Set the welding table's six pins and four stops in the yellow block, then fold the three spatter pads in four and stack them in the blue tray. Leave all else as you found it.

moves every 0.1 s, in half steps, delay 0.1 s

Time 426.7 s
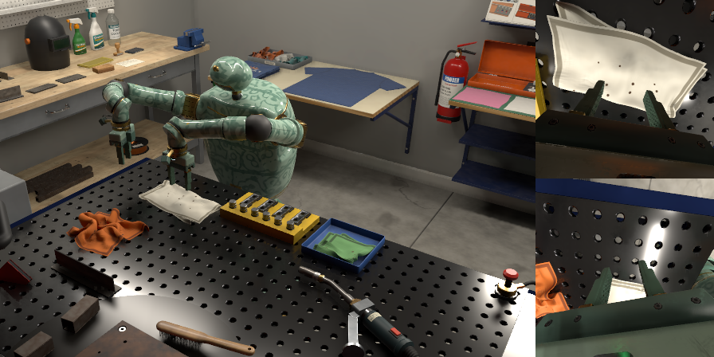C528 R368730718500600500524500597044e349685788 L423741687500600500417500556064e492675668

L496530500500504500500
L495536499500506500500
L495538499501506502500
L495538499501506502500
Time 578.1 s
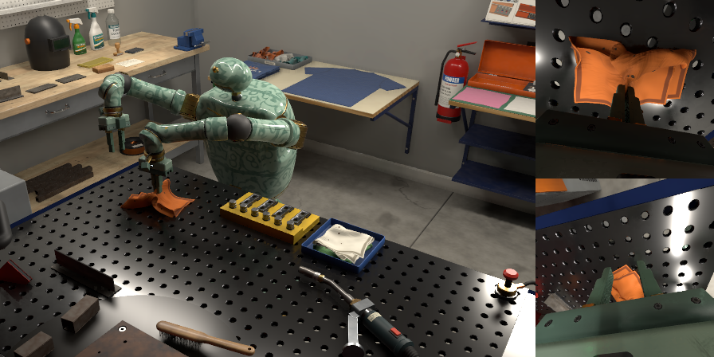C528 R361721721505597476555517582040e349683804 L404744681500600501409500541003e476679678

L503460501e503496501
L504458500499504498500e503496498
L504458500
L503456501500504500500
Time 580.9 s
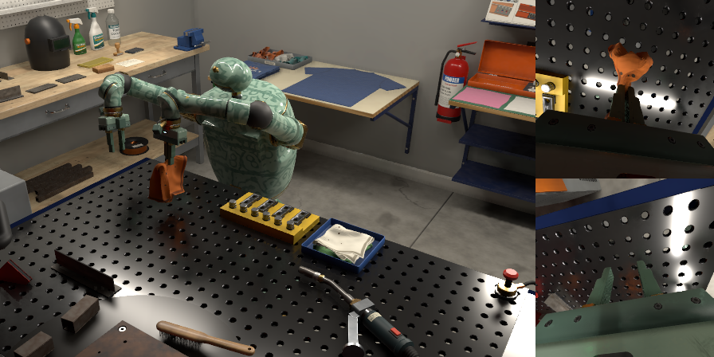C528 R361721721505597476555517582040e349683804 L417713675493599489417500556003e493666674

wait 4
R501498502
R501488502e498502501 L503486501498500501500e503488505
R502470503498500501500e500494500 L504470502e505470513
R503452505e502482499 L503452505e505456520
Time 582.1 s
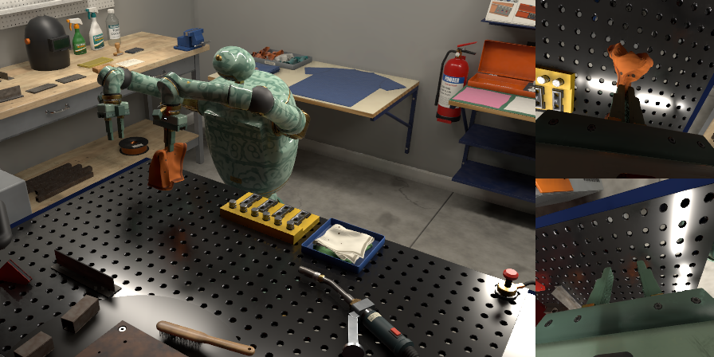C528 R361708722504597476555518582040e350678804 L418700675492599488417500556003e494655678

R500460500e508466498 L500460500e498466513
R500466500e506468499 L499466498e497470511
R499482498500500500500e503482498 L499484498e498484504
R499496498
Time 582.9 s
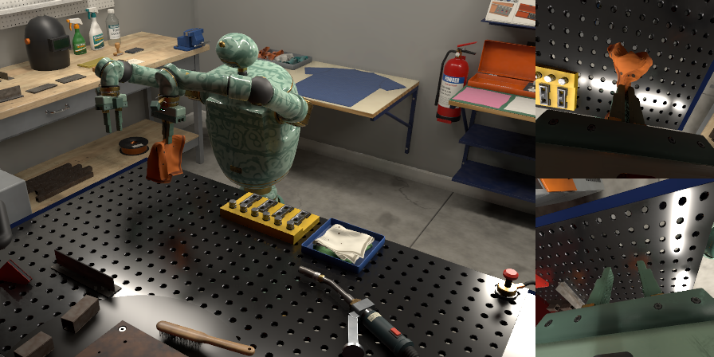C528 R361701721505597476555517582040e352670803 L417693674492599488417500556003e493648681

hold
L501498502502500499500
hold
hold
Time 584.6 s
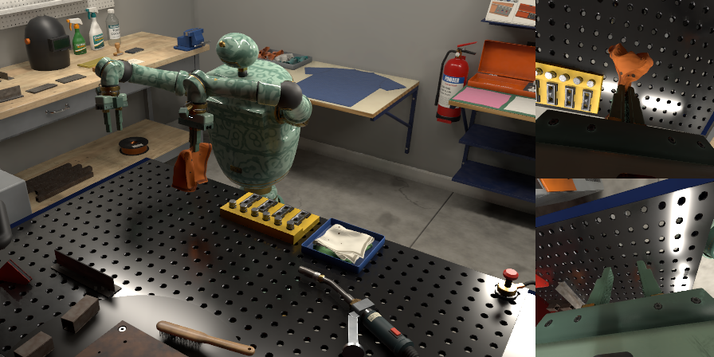C528 R361701721505597476555517582040e352670803 L442696665493598484417503556003e517649672

L564502478500500496500
L565502480
L564500483
L566500482498500497500
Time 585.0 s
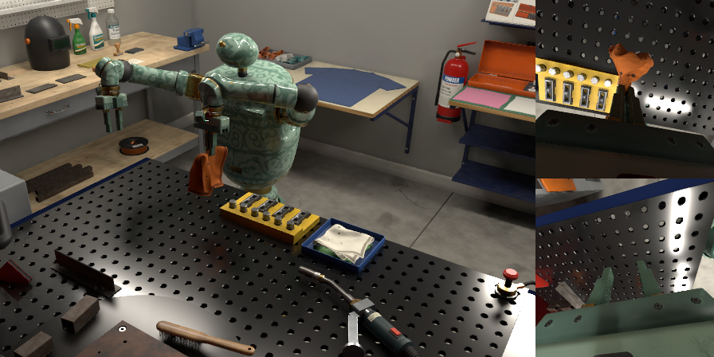C528 R361701721505597476555517582040e352670803 L456697660494599484417504556003e529650670

L566500482
L564500483500500496500
L564498483500500496500
L564498483500500496500
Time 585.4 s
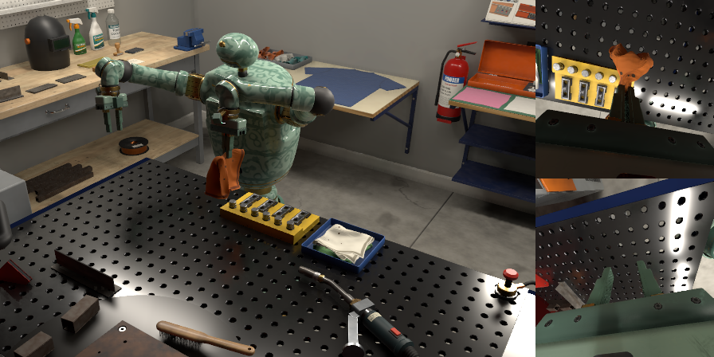C528 R361701721505597476555517582040e352670803 L470697656496598483417506556003e542653670

L566500482500500496500
L564500483
L563500481498500497500
L563500481
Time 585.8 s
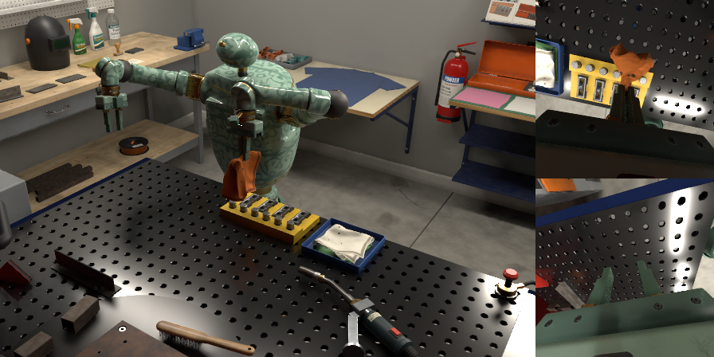C528 R361701721505597476555517582040e352670803 L484697652498598483418508556003e554656672

L564498483500498496500
L566498482500500496500
L564500483500500496500
L564500483500500496500
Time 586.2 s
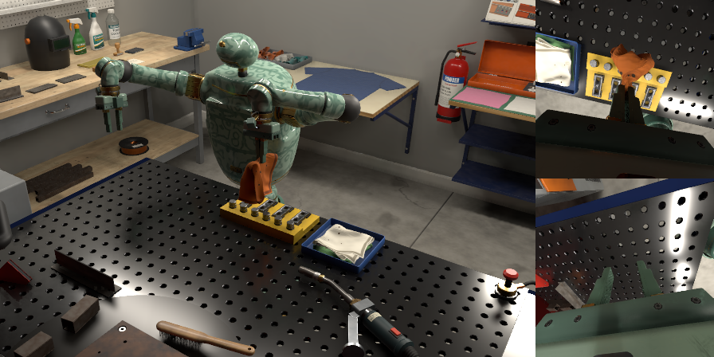C528 R361701721505597476555517582040e352670803 L498698648500598482418510556003e564660675

L566500482498500497500
L565500480498500497500
L563502481500500496500
L563504481
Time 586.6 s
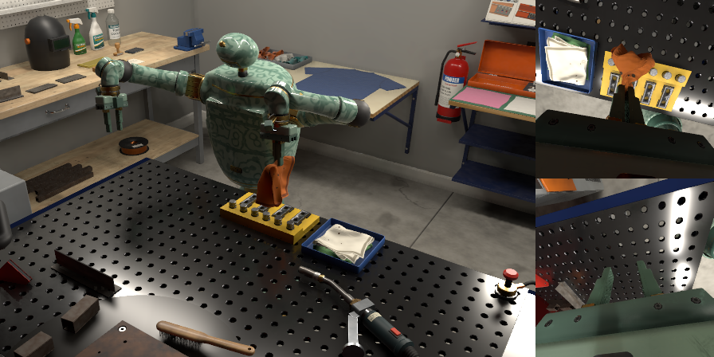C528 R361701721505597476555517582040e352670803 L511698644502598482418512556003e573666679

L565506480502498496500
L565506480
L563508481502500496500
L560510480505500497500
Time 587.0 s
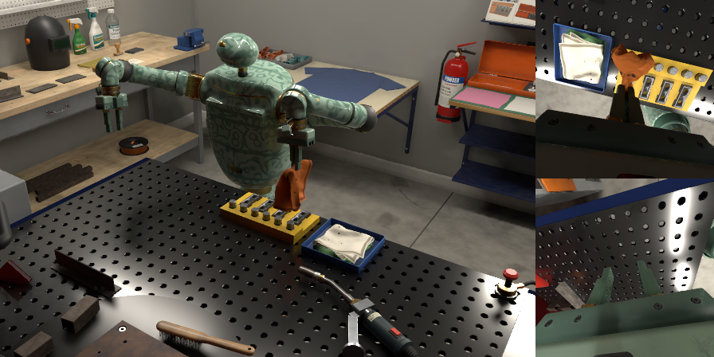C528 R361701721505597476555517582040e352670803 L525699640504599483418513555003e580672682

L562510479505500497500
L562512479505500497500
L559514479503498498500
L550520479506498499500
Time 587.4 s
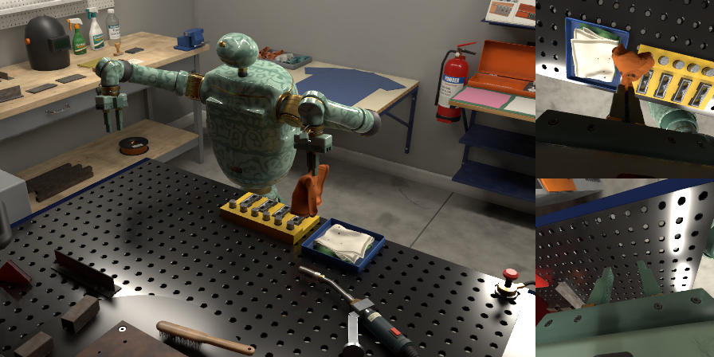C528 R361701721505597476555517582040e352670803 L538702635505599488418511556003e584677685

L541524483506500499500
L531524486504500500500
L522516489503500501500
L511508496
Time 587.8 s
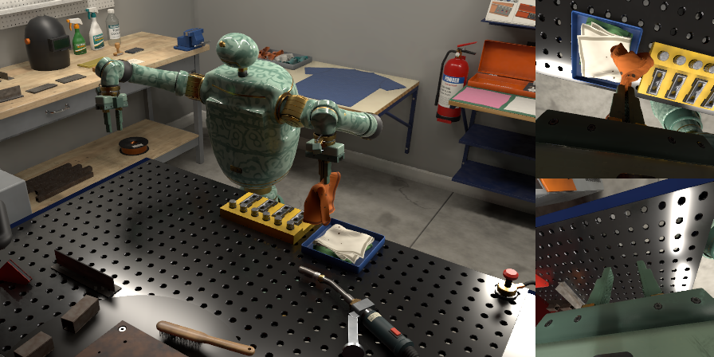C528 R361701721505597476555517582040e352670803 L546707632505600492417509556003e586680687

hold
hold
hold
hold
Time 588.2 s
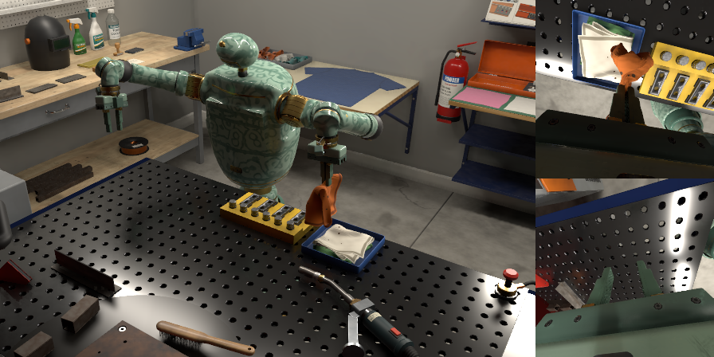C528 R361701721505597476555517582040e352670803 L547708631505600492417509556003e586681687

hold
hold
L500498500
hold
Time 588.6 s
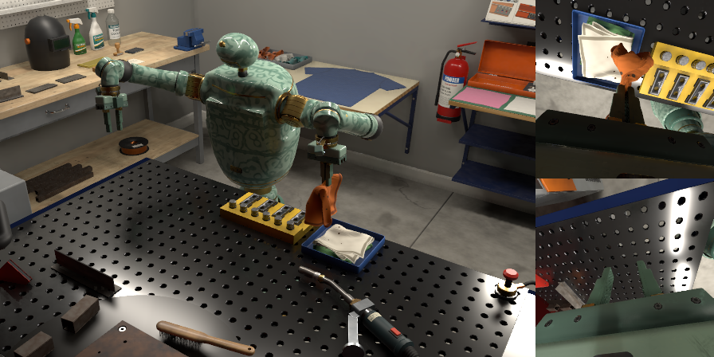C528 R361701721505597476555517582040e352670803 L547708631505600492417509556003e586681687

hold
hold
hold
hold
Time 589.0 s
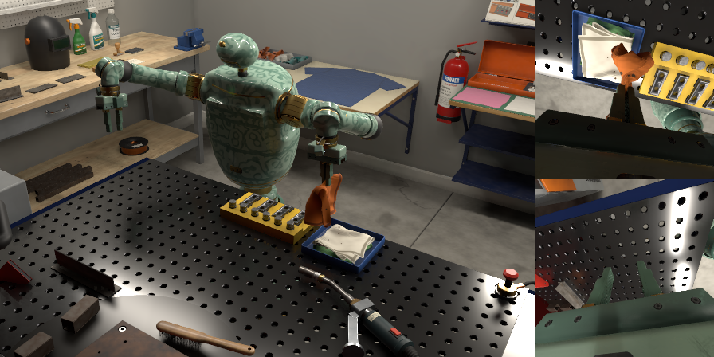C528 R361701721505597476555517582040e352670803 L547708631505600492417509556003e586681687

hold
hold
hold
L502502499
L505508497503500501500
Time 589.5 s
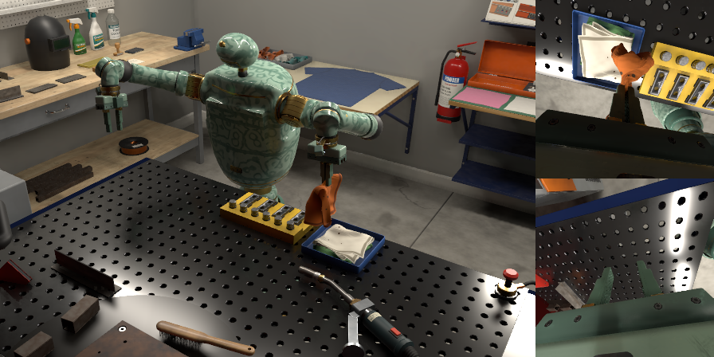C528 R361701721505597476555517582040e352670803 L547708631505600492417509556003e586681687

L510512494
L513514490
L516516488501500502500
L517520490504500502500
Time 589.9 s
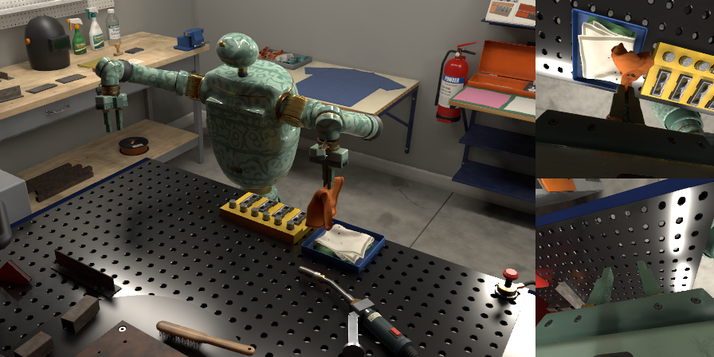C528 R361701721505597476555517582040e352670803 L549710630505600494417508556003e586681687

L517522490504500502500
L514522489
L514522489501500502500
L515522491502500503500
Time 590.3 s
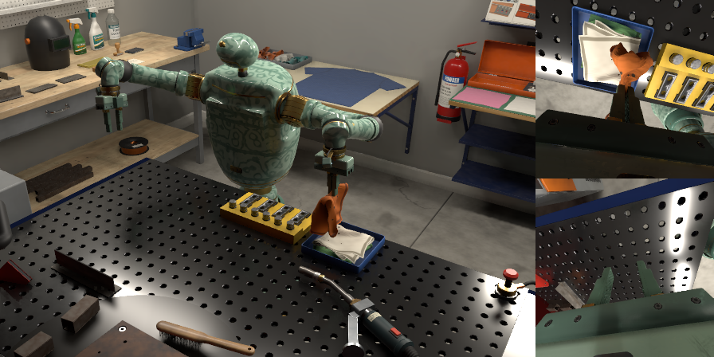C528 R361701721505597476555517582040e352670803 L552715627503600496417505556003e587682687

L514522492502500503500
L514524492502500503500
L514524492502500503500
L514524492502500503500
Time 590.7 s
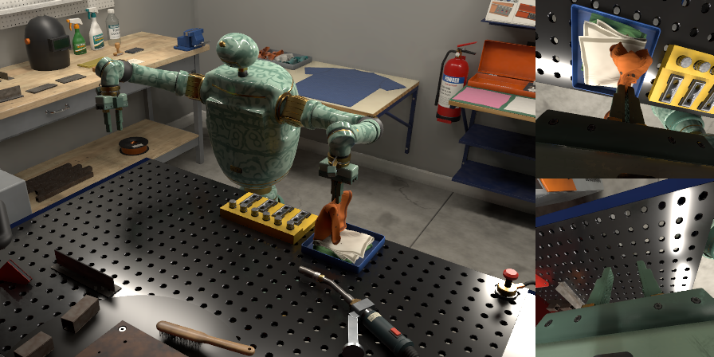C528 R361701721505597476555517582040e352670803 L555720625501600498417502556003e587683688

L514524492504500502500
L514524492504500502500
L514524492502500503500
L515522491502500503500
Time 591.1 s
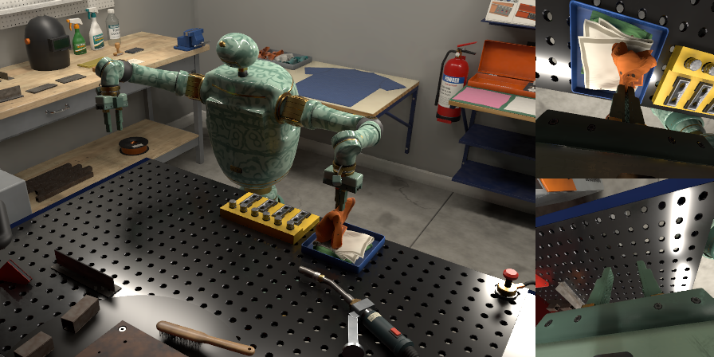C528 R361701721505597476555517582040e352670803 L558726623499600501417498556003e587684688

L515522491503500505500
L515522491503502505500
L515520491504502507500
L517520490504500507500
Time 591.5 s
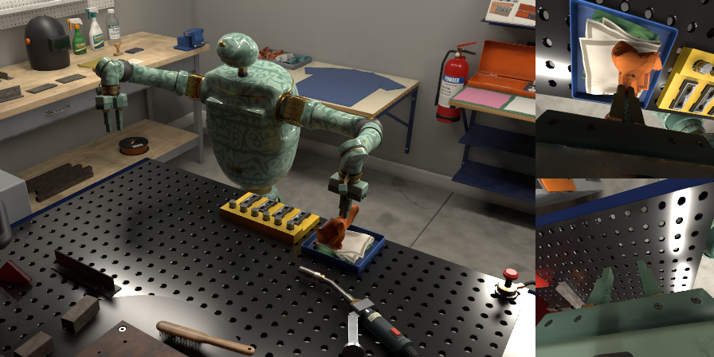C528 R361701721505597476555517582040e352670803 L562731621496600504417494556003e587684687

L517520490503500505500
L517520490503500505500
L517520490504500507500
L516520488504500507500
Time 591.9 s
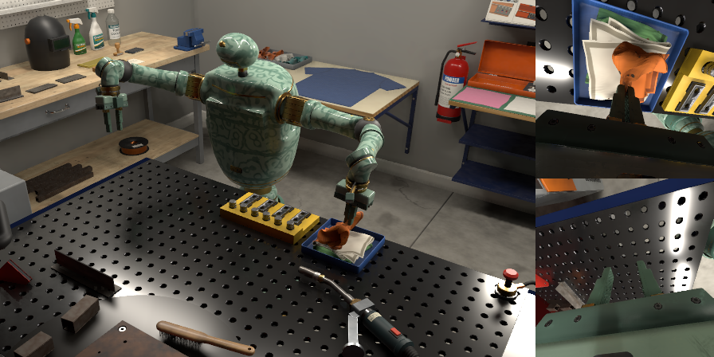C528 R361701721505597476555517582040e352670803 L565736619491599507418489556003e585684685

L516518488504500507500
L517518490503500505500
L517520490501500506500
L516520488501500506500
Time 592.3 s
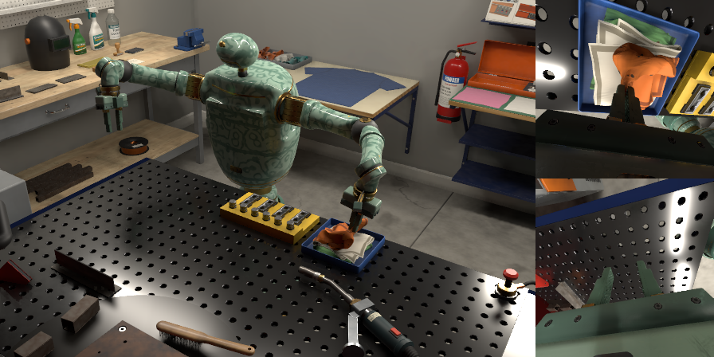C528 R361701721505597476555517582040e352670803 L569740616486599510418483555003e582684682

L519518489503500505500
L517518490504500507500
L517518490504500507500
L515516491503500505500
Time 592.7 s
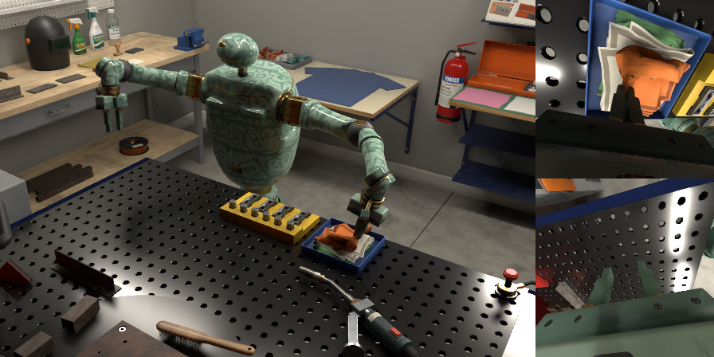C528 R361701721505597476555517582040e352670803 L573744614482597513419478555003e578684679

L510512494
L507508496501500502500
L503504498
hold
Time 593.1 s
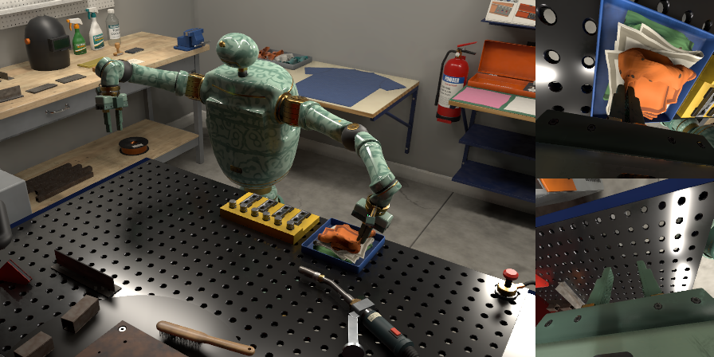C528 R361701721505597476555517582040e352670803 L575747612479597514420475554003e573686675

hold
hold
hold
L501500502500500500513
hold
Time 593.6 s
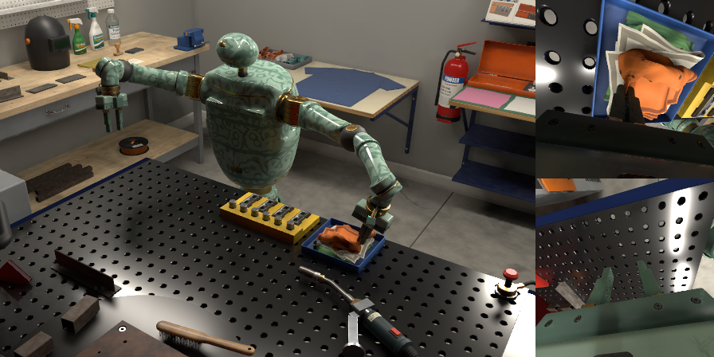C528 R361701721505597476555517582040e352670803 L575747612479597514420474554003e572686674

hold
L500498500
L502498499
L505494497498500497500
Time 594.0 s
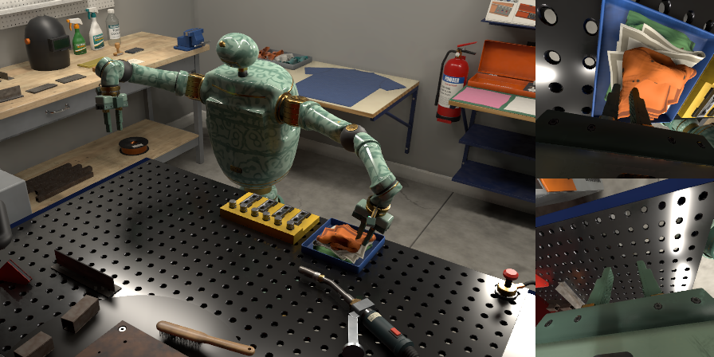C528 R361701721505597476555517582040e352670803 L575747612479597514420474554016e572686674

L510490494496500493500
L514482492494500490500
L514474492490500487504
L509466492489500486500
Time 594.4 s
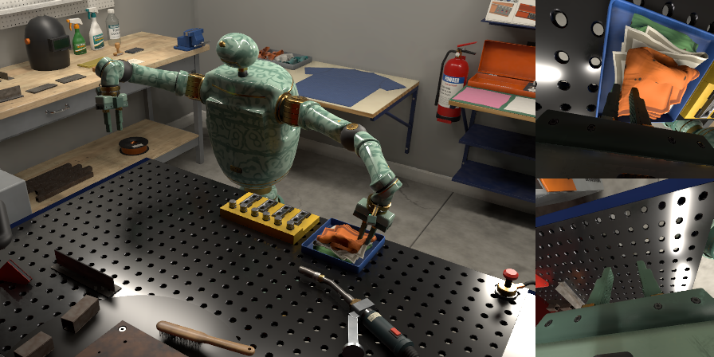C528 R361701721505597476555517582040e352670803 L577745610483598512419479555016e573685675

L504462495489500486500
L495462499493500488500
L489462502494500490500
L483464503494500490500
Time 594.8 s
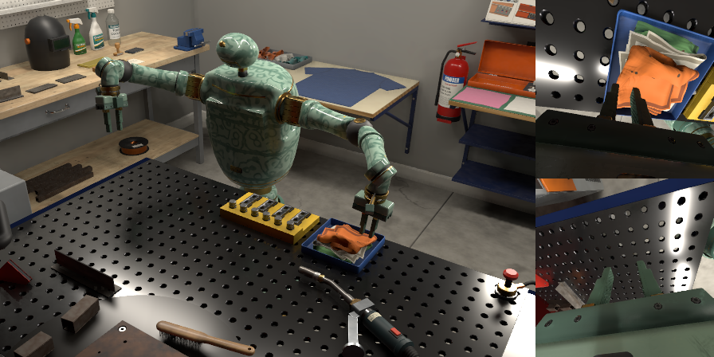C528 R361701721505597476555517582040e352670803 L578738609493600505417492556020e578682679

L481468507495500491504
L477470509494500494500
L474474511494500494500
L470480513495500496500
